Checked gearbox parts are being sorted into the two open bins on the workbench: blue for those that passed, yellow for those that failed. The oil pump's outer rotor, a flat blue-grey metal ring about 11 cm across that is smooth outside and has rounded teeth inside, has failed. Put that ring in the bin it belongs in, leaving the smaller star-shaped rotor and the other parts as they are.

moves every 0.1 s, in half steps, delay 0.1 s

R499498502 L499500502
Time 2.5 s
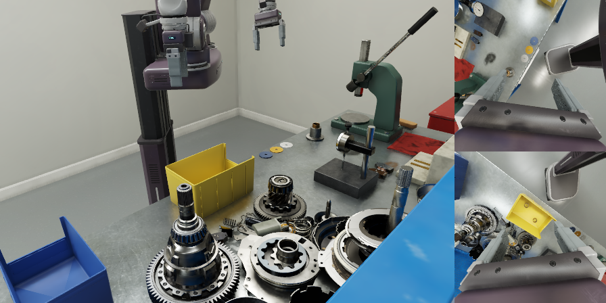C526 R468557475500600501503499600094e469454528 L541555585503594467412518544094e491456626

R503502495496496503500
R505506485493490510500
R507510472488482516500 L501498503
R509512462484478519500
R511514454483474521500
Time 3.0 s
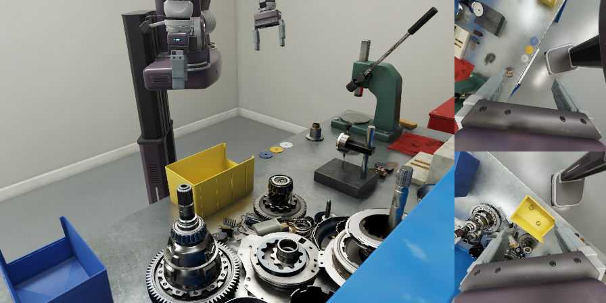C526 R469558470492600494494505600094e470455526 L541555585503594467412518544094e491456626

R512514451483472523500
R515516450482470520500
R516516448482468520500
R518518449484468519500
R521518446485468517500
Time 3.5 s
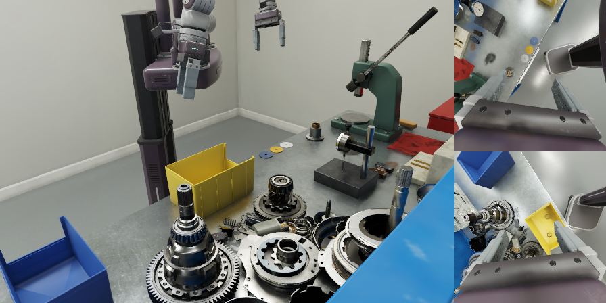C526 R473563457478594476466515593094e474457518 L541555585503594467412518544094e491456626

R524518445484466515500
R526520446486464516500
R527522444487464514500
R527524442487464514492
R527524442490464513500
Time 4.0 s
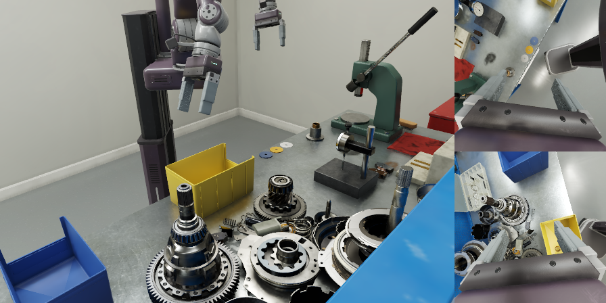C526 R480569442476588459437518576092e480463508 L541555585503594467412518544094e491456626

R529526443490462511493
R531528444491462509500
R533530445491462509493
R535530444494460508500
R537534445495460506492
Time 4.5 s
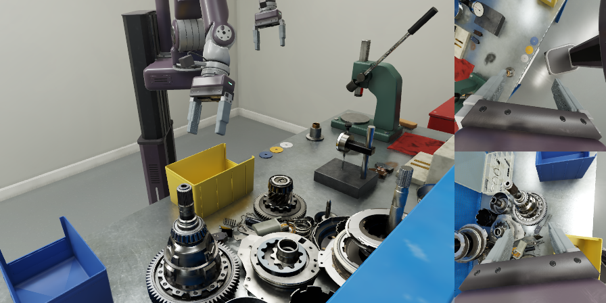C526 R488578427484582446414516549072e484472498 L541555585503594467412518544094e491456626

R537536445493460506500
R536536446493460506492
R538536447493460506500
R540538448494460504492
R540542453494460504500
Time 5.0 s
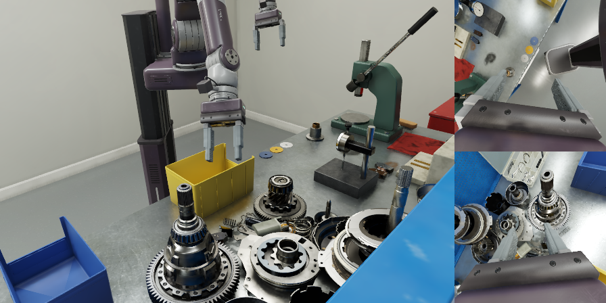C526 R499588413500580440402512515048e486485489 L541555585503594467412518544094e491456626

R537544454493460506492
R537548454493462506500
R535550455495462506491
R532552455492460507500
R529550456490460506500
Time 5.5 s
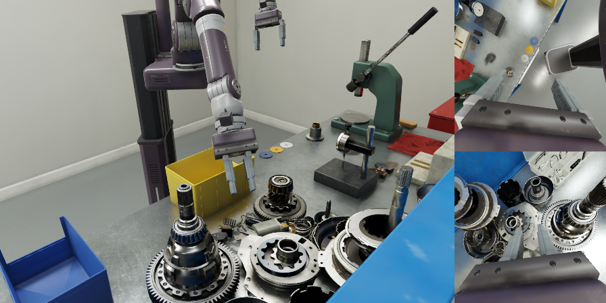C526 R509602401517578440402507481031e485506484 L541555585503594467412518544094e491456626

R526548464491464505500
R520542467490466502500e489602495 Le502500501
R515534474490472502500
R509524480491478500500
R503512488494488499500
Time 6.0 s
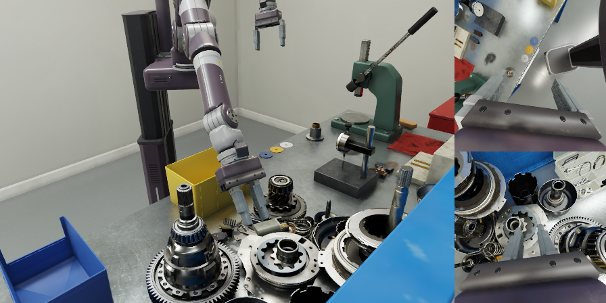C526 R515614392532575442412501452031e483531483 L541555585503594467412518544094e491456627

hold
R497498501
hold
hold
hold
hold
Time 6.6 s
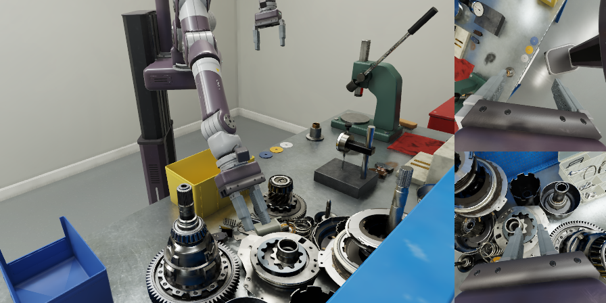C526 R516615391534574442414500449031e482537483 L541555585503594467412518544094e491456626

R496494503
hold
hold
hold
R500500500
R502516492500498500500e504510482
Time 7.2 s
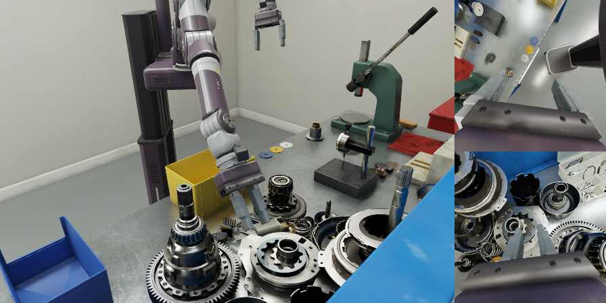C526 R515615391534574442414500450031e482536483 L541555585503594467412518544094e491456626

R502536481
R505548471e507540461 Le500500500
R506550468e510542460 Le502498496
R509542471e510536465 Le503498499
R510532478e511532472 Le503500499
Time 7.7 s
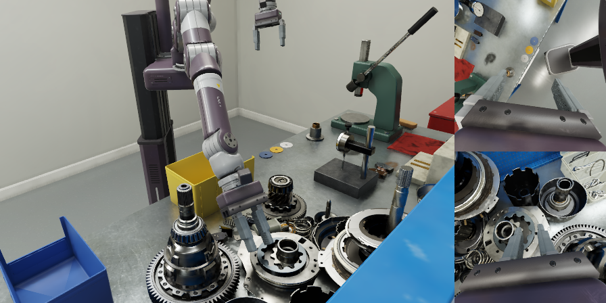C526 R517626384535574442414500449031e484543475 L541555585503594467412518544094e491456627

R510522483e511524476 Le501500498
R509518486498500499493
R506512492
R503504495
R501498498
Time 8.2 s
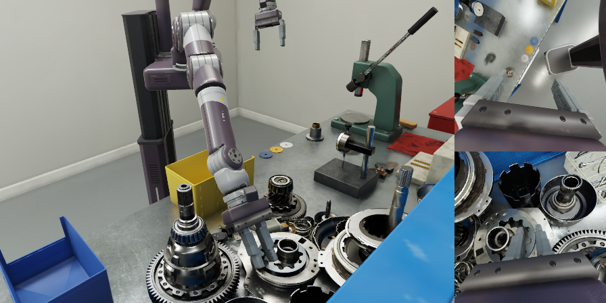C526 R519631380535574442414500449024e486550470 L541555585503594467412518544094e491456627

hold
R498498504
R498498504500500500476
hold
hold
hold
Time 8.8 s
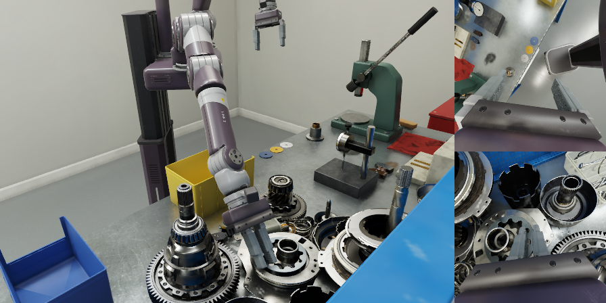C526 R520632380535574442414500449015e486550470 L541555585503594467412518544094e491456626

hold
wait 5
R506480510
R511460514
R510432511501496503500
R504418511505488504500
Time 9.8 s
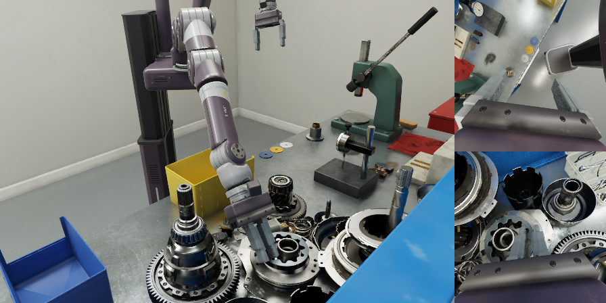C526 R521627381535574442414500448015e486546471 L541555585503594467412518544094e491456626

R497412507509478504500
R490418506511470505500
R488424512507464503500
R485432522504462500500
R483440536502462496500
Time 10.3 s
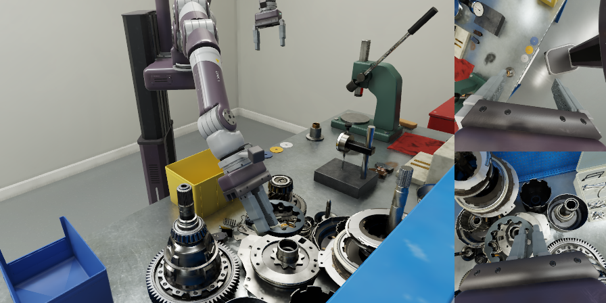C526 R520609384543579457429500429015e484528468 L541555585503594467412518544094e491456626

R480446552500464496500
R475456572496464494500
R469468589496464494500
R466480601497468492500
R465490607499474493500e469468547
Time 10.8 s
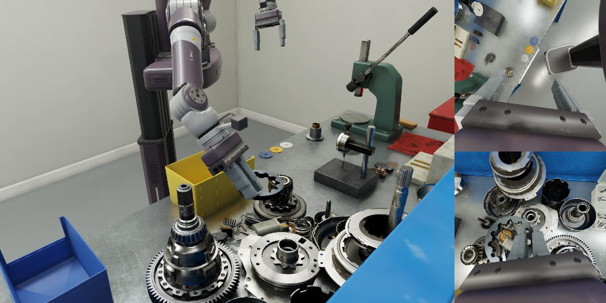C526 R515599398557577470453500412015e476516473 L541555585503594467412518544094e491456626

R466500610498478495500e472474551
R468504609499482497500e476476551
R471508608501486498500
R473512609501488498500
R473514609502490501500
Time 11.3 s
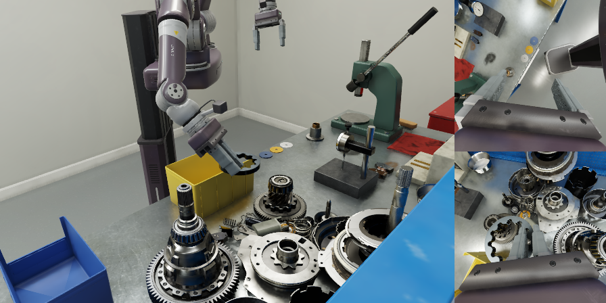C526 R505600428564574480470500405015e469508487 L541555585503594467412518544094e491456626

R473518609503492504500
R475520610504494506500e491470533 Le500500500
R476522608503494508500e493468523 Le500500500
R478522598504494511500e496472518 Le500500500
R481524586505496513500e498482519
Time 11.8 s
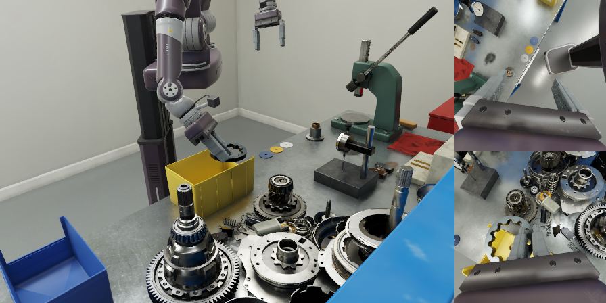C526 R499605452562577483475499403015e466501498 L541555585503594467412518544094e491456626

R486518567504498511500e500486509 Le503498499
R489512548503498508500e499492502
R493506528e499494497 Le500502500
R497500512
hold
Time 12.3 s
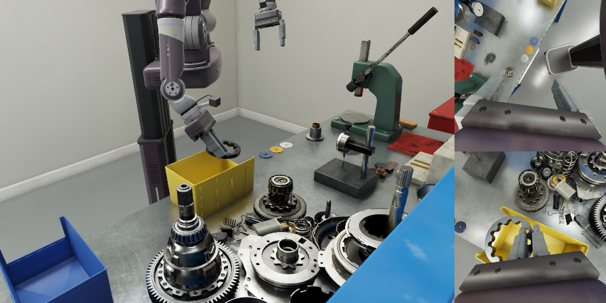C526 R496610468556582486477499403015e465498501 L541555585503594467412518544094e492455626

hold
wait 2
R501496503502500501500
hold
hold
R499498502501500498500
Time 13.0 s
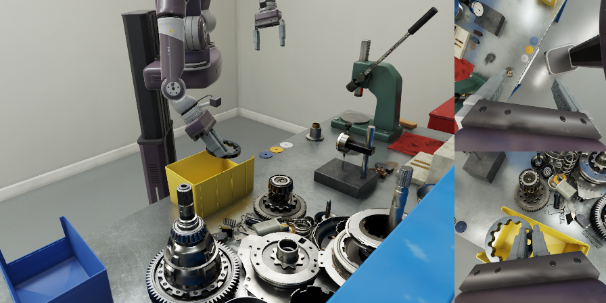C526 R496610468555582487478500403015e466498501 L541555585503594467412518544094e492455626

hold
hold
R497522501
R496550498
R496578498e495568460
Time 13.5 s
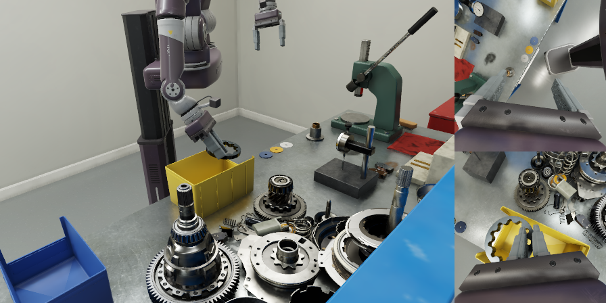C526 R496610467556582487478500403015e465500500 L541555585503594467412518544094e492455626

R497594501e495584460 Le495506502
R496600503e496590461 Le497502501
R498592504e497586465 Le503496499
R497578505
R497558505
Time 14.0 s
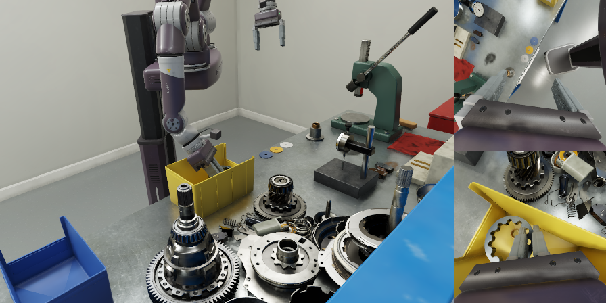C526 R496635467556582487478500403015e464520490 L541555585503594467412518544094e491456627

R498538504
R498524504
R499514502
R499506502
R499502502
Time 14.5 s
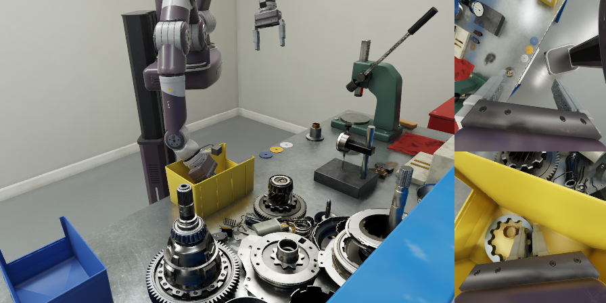C526 R496646467556582487478500403015e464531488 L541555586503594467412518544094e491456627

hold
hold
hold
R499498502500500500500
hold
hold
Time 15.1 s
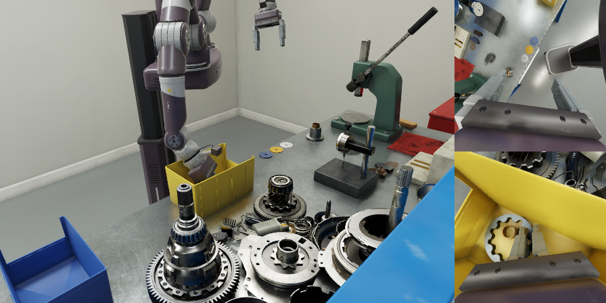C526 R496646467557582487478500403014e464531488 L541555585503594467412518544094e491456626

hold
R499496502
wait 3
R501498503500500500511
hold
hold
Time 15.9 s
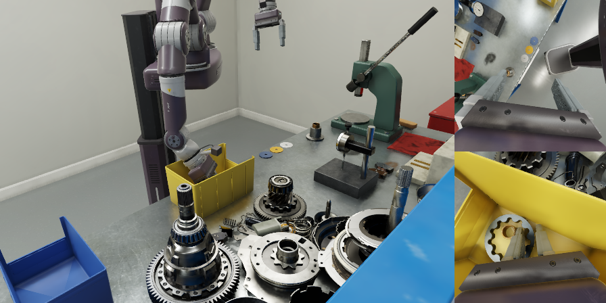C526 R496646467556582487478500403025e464530488 L541555585503594467412518544094e491456626

hold
R499494502
R499476502
R501452503499500502500
R501424503
R501404503
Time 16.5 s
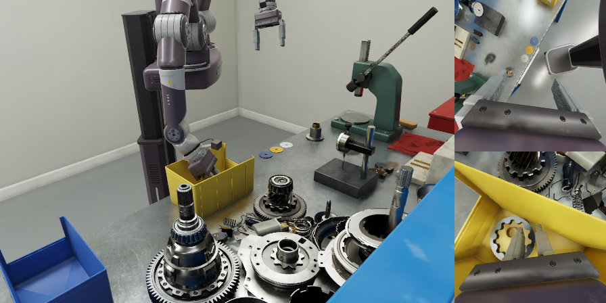C526 R496639467556582487478500403025e464526489 L541555585503594467412518544094e491456626

R501396503
R501394503501500498525
R501394503501500494500
R501396503500500491540
R504406502498498490530
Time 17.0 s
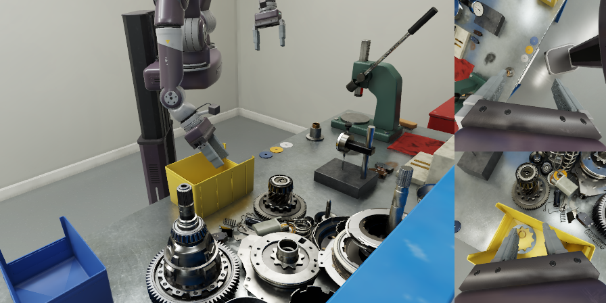C526 R496615467556581486477499403050e464502496 L541555585503594467412518544094e491456626

R504418502498498490521
R504436502500498491500
R502456501501500494500
R500478500500500496500
R499492502
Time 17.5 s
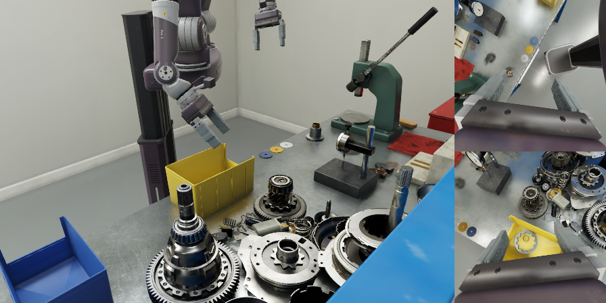C526 R496596467562577485477500403094e464488503 L541555586503594467412518544094e491456626

hold
hold
hold
hold
hold
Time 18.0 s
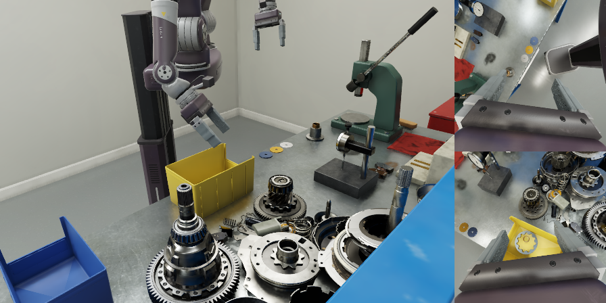C526 R496596467563577485477500403094e463488503 L541555585503594467412518544094e491456626

hold
hold
hold
hold
hold
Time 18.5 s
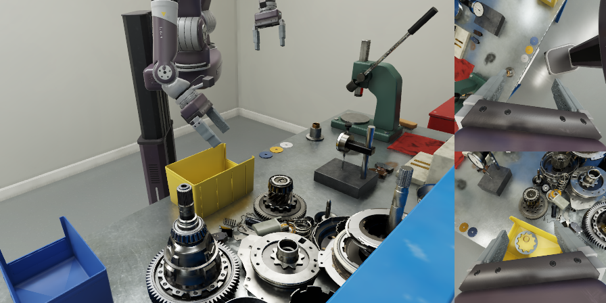C526 R496596467563577485477500403094e463488503 L541555585503594467412518544094e491456626

done
